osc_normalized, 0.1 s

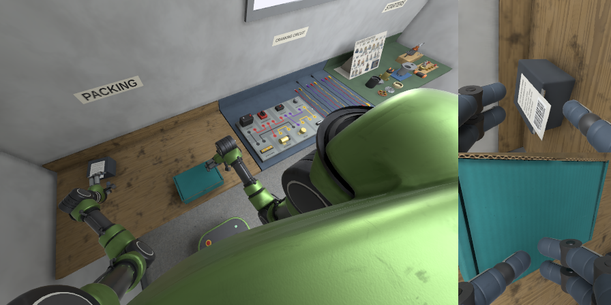R 448 -106 138, 13 62 -77, -12 78 61, 6, tips 0 -12 146, 12 11 146, -12 11 147. L 652 421 141, 88 -3 -47, -47 2 -88, 49, tips 0 34 146, 12 -33 146, -12 -33 147. Base. Camera 92 -31 919, 44 -24 -87, -48 -88 0

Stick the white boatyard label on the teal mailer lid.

[0.000, 0.000, 0.000, 0.000, 0.000, 0.000, 0.89, 0.000, 0.000, 0.000, 0.000, 0.000, 0.000, 0.000, 0.000, 0.000, 0.022, 0.054, -0.050, 0.006, -0.090, 0.048, 0.25, 0.000, -0.014, 0.000, 0.000, 0.012, 0.000, 0.000, 0.011, 0.000, 0.000, 0.000, 0.000]
